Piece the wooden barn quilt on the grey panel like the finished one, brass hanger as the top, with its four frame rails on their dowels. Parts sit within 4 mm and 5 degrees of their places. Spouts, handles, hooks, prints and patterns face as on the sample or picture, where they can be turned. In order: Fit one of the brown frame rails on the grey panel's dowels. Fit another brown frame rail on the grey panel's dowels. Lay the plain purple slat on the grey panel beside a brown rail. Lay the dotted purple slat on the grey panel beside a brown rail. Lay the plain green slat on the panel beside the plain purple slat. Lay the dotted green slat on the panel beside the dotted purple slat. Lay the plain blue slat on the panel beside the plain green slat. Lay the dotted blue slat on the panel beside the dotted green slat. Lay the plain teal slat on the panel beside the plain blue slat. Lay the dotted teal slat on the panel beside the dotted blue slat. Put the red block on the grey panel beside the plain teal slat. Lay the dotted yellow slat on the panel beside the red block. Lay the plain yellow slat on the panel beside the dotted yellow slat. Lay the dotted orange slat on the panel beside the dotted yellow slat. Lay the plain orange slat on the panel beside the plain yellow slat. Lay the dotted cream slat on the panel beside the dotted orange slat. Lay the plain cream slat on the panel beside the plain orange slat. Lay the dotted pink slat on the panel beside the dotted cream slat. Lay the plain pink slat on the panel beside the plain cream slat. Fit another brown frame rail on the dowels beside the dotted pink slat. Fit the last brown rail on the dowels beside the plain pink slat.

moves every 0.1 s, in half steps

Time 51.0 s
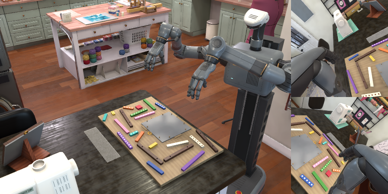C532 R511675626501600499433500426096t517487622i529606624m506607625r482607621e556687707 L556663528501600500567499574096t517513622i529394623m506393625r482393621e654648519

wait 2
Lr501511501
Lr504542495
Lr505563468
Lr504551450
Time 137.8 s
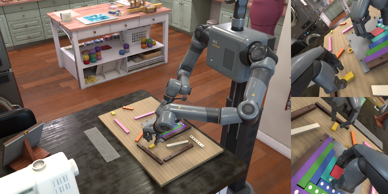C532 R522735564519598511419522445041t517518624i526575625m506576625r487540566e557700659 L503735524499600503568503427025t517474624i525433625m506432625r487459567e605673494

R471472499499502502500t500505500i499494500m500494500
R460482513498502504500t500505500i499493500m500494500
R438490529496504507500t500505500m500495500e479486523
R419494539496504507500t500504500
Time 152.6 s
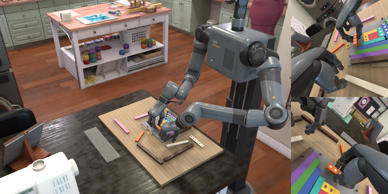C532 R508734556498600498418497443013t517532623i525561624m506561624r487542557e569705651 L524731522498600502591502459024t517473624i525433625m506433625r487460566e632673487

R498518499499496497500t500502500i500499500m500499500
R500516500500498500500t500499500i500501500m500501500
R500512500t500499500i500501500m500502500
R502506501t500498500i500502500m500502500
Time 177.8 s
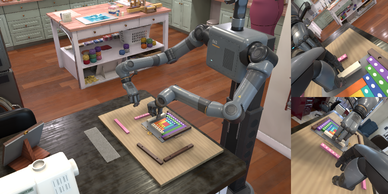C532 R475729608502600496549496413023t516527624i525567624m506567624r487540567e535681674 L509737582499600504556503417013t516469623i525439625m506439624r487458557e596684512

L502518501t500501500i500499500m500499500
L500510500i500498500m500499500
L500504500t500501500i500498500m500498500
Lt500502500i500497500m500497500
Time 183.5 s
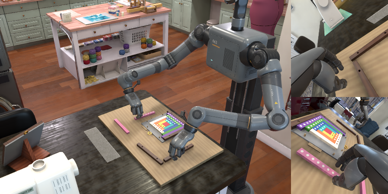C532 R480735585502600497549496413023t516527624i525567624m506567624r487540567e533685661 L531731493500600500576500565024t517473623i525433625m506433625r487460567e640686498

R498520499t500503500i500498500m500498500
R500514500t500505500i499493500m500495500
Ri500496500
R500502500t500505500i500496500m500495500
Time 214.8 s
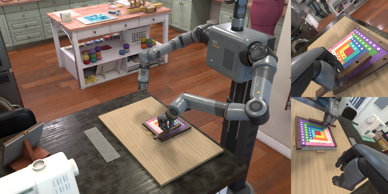C532 R493714618501600499481500402024t517527623i525567625m506567624r487540566e558666706 L522732546505600495558493419012t517467623i525438625m506439625r487458558e609666487

L461500601e430520547
L459500601496502498500
L459500601
L461504601496500500500
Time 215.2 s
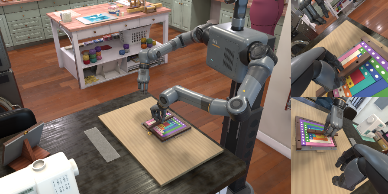C532 R493714618501600499481500402024t517527623i525567625m506567624r487540566e558666706 L513733568507600493557490418012t517467623i525438625m506439625r487458556e594670499

L464508596496500498500
L471508577498502499500
L480510552
L490506524499500502500
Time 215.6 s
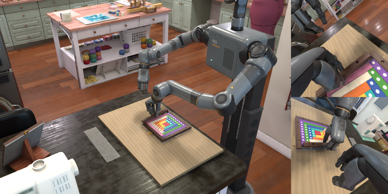C532 R493714618501600499481499402024t517527623i525567625m506567624r487540566e558666706 L507735585508599491556488418012t517467623i525438625m506439625r487458556e583672512

L497502505
L501500498500500500500
hold
hold
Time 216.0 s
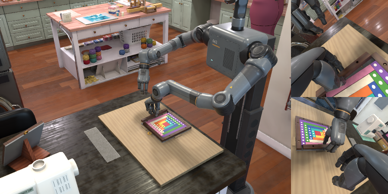C532 R493714618501600499481499402024t517527623i525567625m506567624r487540566e558666706 L506735586508599490556487418012t517467623i525438625m506439625r487458556e583672513

L502500501504508502500
L503502499507514504500
L503504499505510503500
L503504499
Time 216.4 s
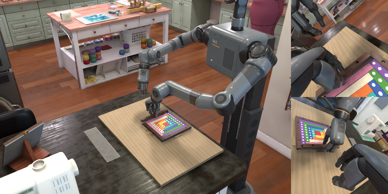C532 R493714618501600499481499402024t517527623i525567625m506567624r487540566e558666706 L507735586506600493551491415012t517467623i525438625m506439625r487458556e584672512

L502504501
L502504501t500490497r500499500
hold
L501502498
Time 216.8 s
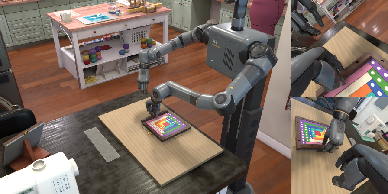C532 R493714618501600499481499402024t517527623i525567625m506567624r487540566e558666706 L507736586506600493551491414012t517467623i525438625m506439625r486457556e584673513

L501504498
L501506498
L500504500
hold
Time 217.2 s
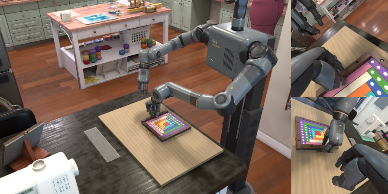C532 R493714618501600499481499402024t517527623i525567625m506567624r487540566e558666706 L507737586506600493551491414012t517467623i525438625m506439625r486457556e584673513

hold
Lt500495499i500503499m500502499
Lt501500500i500500501m500501500
L500500500t500501500i500499500m500499500
Lt500502500i500498500m500498500
Lt500502500i500498500m500498500
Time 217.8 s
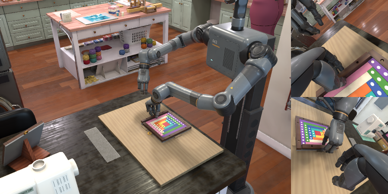C532 R493714618501600499481499402024t517527623i525567625m506567624r487540566e558666706 L507737586506600493551491414016t517469624i525437625m506437625r486457556e584673513

L500496500t500503500i500497500m500497500
L500486500t500504500i500497500m500497500
L500476500m500497500r500501503
L500474500r500501505
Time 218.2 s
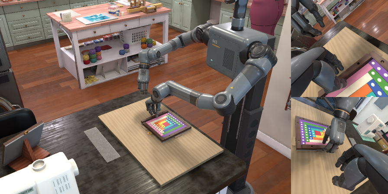C532 R493714618501600499481499402024t517527623i525567625m506567624r487540566e558666706 L507734586506600493551491414023t517473624i525433625m506434625r486457557e584672512

L506478501r500501505
L529488506502496501500r500501505
L552498513503494504500r500501505
L566504516504492505500r500501504
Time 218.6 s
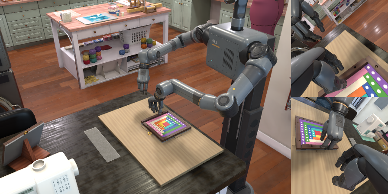C532 R493714618501600499481499402024t517527623i525567625m506567624r487540566e558666706 L512732587505600494553492415024t517474624i525433625m506433625r487459564e587674509

L564504515505492503500
L540514509
L512524502r500500501
L500532500
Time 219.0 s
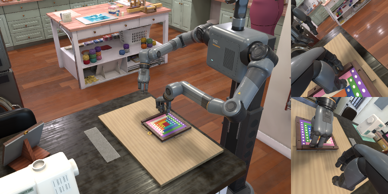C532 R493714618501600499481499402024t517527623i525567625m506567624r487540566e558666706 L522734589503600496556495417024t517474624i525433625m506433625r487460566e594678506

L498534499
L502530496
Li500496501m500497501
Li500495501
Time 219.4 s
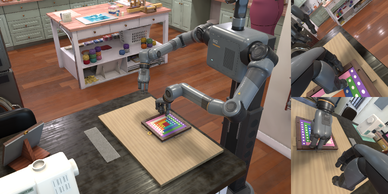C532 R494714618501600499481499402024t517527623i525567625m506567624r487540566e558666706 L521736590502600498556497417021t517474624i525437624m506435624r487459567e595679507

L501518494i501494501m500496501
L499502493i501493502
L492484489
L463476472i500494501m500497501
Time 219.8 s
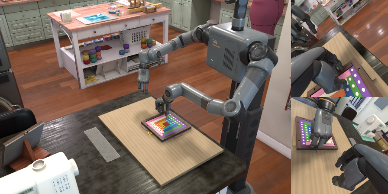C532 R493714618501600499481499402024t517527623i525567625m506567624r487540566e558666706 L521735589503600497556496417026t517474624i526431625m506432625r487459567e594678506

L432476453i500501500m500501500
L418486444
L419496447i500503499
L436504458
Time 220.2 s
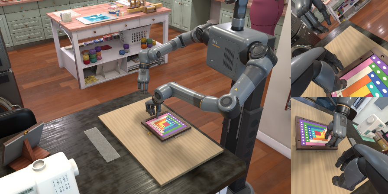C532 R493714618501600499481499402024t517527623i525567625m506567624r487540566e558666706 L505732578504600497556495417025t517474624i525432625m506432625r487459567e587672507

L458512472i500501500
L481528485
L496538495e497506510
L503528499
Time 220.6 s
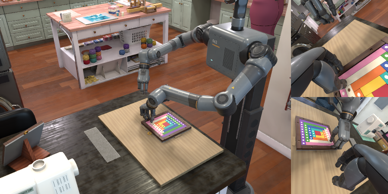C532 R493714618501600499481499402024t517527623i525567625m506567624r487540566e558666706 L498736575503600497556496417023t517474624i525435624m506434624r487459567e584671510

L505518496
L503498495i500497501
L505476494496498498500t500503500i501494501m500495501
L513470484498492499500t500508500i501489500m500491500
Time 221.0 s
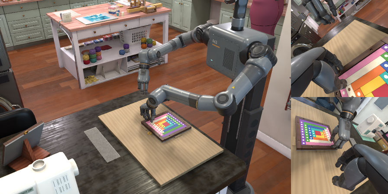C532 R493714618501600499481499402024t517527623i525567625m506567624r487540566e558666706 L499735574503600497556495418026t517474624i525432625m506432625r487459567e584670509

L526478471500484500500t500513500i501486500m500487500
L545488449501476503500t500512500m500489500
L555490432503472504500m500493500
L560490423502470501500
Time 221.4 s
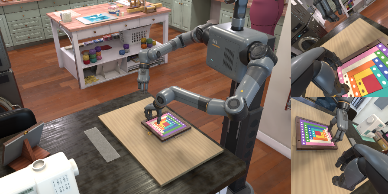C532 R493714618501600499481499402024t517527623i525567625m506567624r487540566e558666706 L505731566503600497567496426051t517487624i527419625m506419625r487459567e596672499

L560490423502470501500
L559488425502470501500
L560488427502472501500
L561488426502472501500
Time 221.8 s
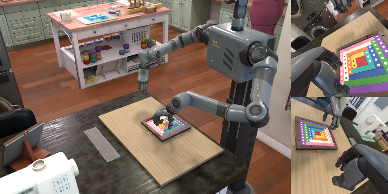C532 R493714618501600499481499402024t517527623i525567625m506567624r487540566e558666706 L520728547501600500584499445054t517489624i527418625m506417625r487459567e616672488

L559488429502472501500
L547492443500474500500
L532494460500478500500
L515498481500488500500
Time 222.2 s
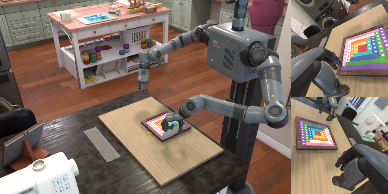C532 R493714618501600499481499402024t517527623i525567625m506567624r487540566e558666706 L530726534501600501593500463054t517489624i527418625m506417625r487459567e632669484

hold
hold
hold
Rt500497500i500503500m500503500 L512494486t500502500i500498500m500498500
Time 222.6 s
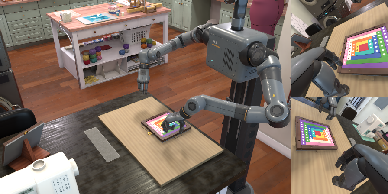C532 R493714618501600499481499402024t517527623i525567625m506567624r487540566e558666706 L530726534501600501593500464054t517489624i527418625m506417625r487459567e633669484

Rt500491500i501508500m500509500 L525486468t500508500i501492500m500492500e528466481
Rt500486500i501513500m500514500 L540478449t500513500i501487500m500487500
Rt500484500i501516500m500516500 L552472435t500513500i501488500m500488500
L560470427
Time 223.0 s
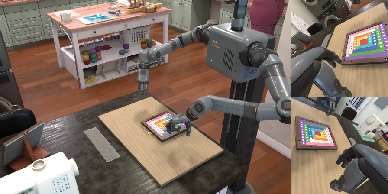C532 R493714618501600499481499402050t517514624i527580625m506581625r487540566e558666706 L538722524500600501593500464078t516501624i528406625m506406625r487459567e642659480

L560468427
L558468427
L557470428
L557470428
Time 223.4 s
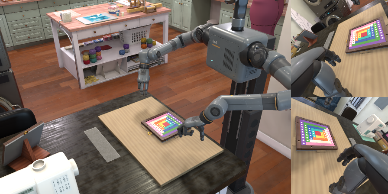C532 R493714618501600499481499402062t516508624i527586625m506586624r487540566e558666706 L551715507500600501593500464085t516504624i528403625m506403625r487459567e655638478

L555470429
L546476442
L531482462
L515492481
